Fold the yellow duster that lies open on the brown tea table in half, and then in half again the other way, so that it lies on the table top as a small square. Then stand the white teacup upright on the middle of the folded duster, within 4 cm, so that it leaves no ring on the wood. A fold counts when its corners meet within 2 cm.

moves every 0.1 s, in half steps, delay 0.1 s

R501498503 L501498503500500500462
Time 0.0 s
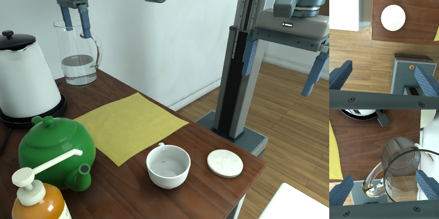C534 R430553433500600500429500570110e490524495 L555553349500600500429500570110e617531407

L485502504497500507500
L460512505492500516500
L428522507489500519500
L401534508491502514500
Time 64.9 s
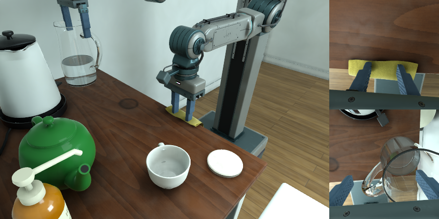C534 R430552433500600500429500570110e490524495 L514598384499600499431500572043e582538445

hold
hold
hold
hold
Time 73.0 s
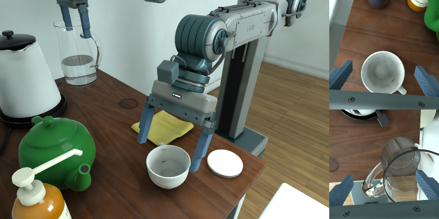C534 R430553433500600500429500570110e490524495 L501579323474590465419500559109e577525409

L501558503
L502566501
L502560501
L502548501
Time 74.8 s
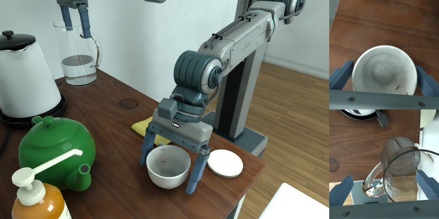C534 R430553433500600500429500570110e490524495 L501593323474590465419500559104e575523408

hold
L501496503500500500495
hold
L502496501499500502495
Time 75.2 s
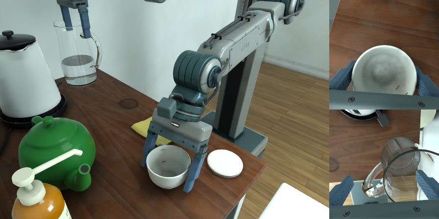C534 R430553433500600500429500570110e490524495 L501593323475590465419500559094e575523408

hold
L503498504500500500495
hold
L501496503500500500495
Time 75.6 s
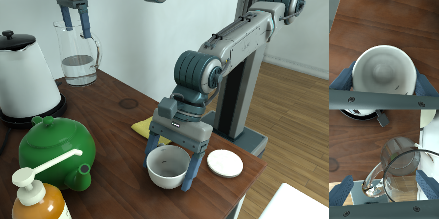C534 R430553433500600500429500570110e490524495 L501593323474590464419500559085e575523408

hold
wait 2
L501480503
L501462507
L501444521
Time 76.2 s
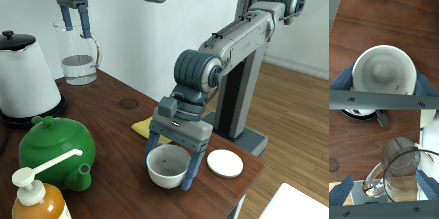C534 R430553433500600500429500570110e490524495 L501592323474590464419500559085e576523408

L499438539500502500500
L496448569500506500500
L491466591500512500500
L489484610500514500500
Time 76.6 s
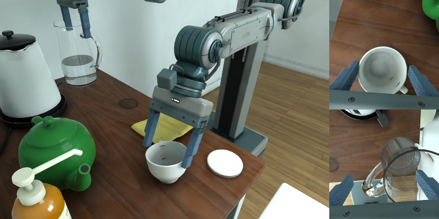C534 R430553433500600500429500570110e490524495 L501582333473590465421500561086e579529417

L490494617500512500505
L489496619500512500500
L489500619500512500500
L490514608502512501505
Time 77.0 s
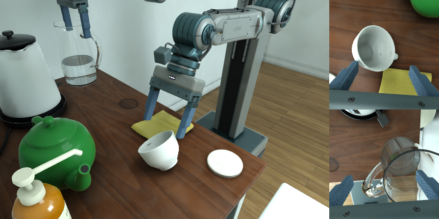C534 R430553433500600500429500570110e490524495 L499582353470590467426500567088e581536434

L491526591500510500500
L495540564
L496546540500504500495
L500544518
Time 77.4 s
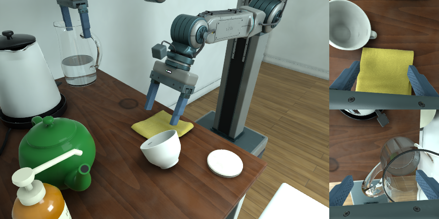C534 R430553433500600500429500570110e490524495 L498588366469590468429500570083e581538445

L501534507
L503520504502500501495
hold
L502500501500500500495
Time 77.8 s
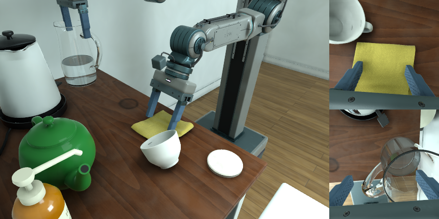C534 R430553433500600500429500570110e490524495 L498593367469590469429500571074e582538445

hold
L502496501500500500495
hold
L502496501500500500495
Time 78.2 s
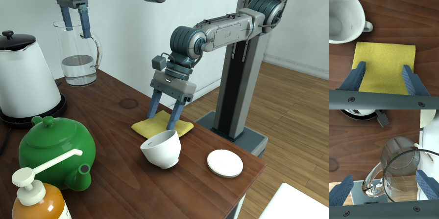C534 R430553433500600500429500570110e490524495 L498593367469590469429500571064e582538445

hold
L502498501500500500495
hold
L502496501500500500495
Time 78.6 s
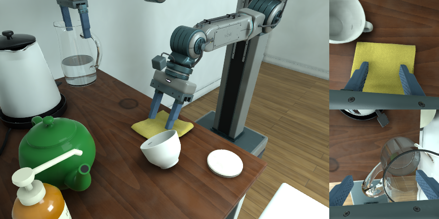C534 R430553433500600500429500570110e490524495 L498593367469590469429500571054e582538445

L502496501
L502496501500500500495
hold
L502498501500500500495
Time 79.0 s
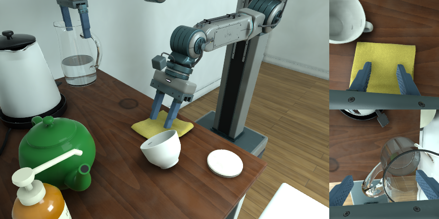C534 R430553433500600500429500570110e490524495 L498592367469590469429500571044e582538445

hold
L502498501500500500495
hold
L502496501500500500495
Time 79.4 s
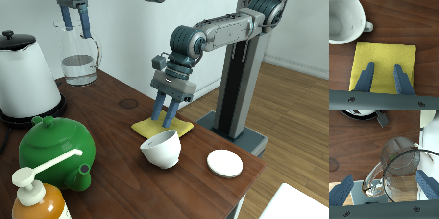C534 R430553433500600500429500570110e490524495 L498593367469590469429500571034e582538445

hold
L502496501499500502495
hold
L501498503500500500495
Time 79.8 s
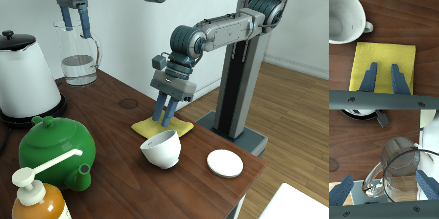C534 R430553433500600500429500570110e490524495 L498592367469590469429500571024e582538445

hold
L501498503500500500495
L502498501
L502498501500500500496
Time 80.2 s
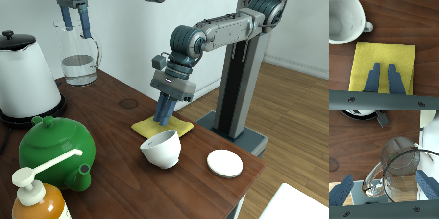C534 R430553433500600500429500570110e490524495 L498592367469590469429500571014e582538445

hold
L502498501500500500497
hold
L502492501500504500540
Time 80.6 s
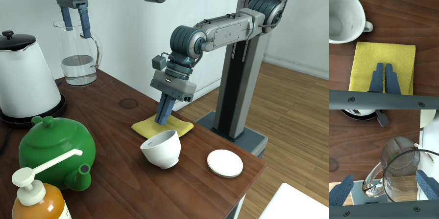C534 R430553433500600500429500570110e490524495 L498593367469590469429500571003e582538445

L501468498499520497540
L502442496499538497540
L502418492500552496540
L503412488498560495540
